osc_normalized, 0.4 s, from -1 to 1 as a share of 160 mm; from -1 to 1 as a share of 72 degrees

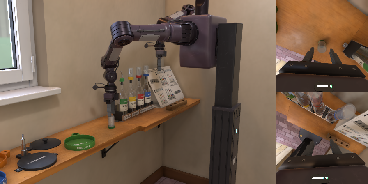R 367 -98 302, 0 0 -100, 53 -85 0, 54. L 434 326 86, 0 0 -100, 38 -93 0, 54. Base. Camera -502 1476 496, 54 -82 -19, -84 -55 0

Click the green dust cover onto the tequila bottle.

[0.000, 0.000, 0.000, 0.000, 0.000, 0.000, 0.02, -0.001, -0.003, -0.200, 0.000, 0.000, 0.000, 0.03, 0.000, 0.000, 0.000]
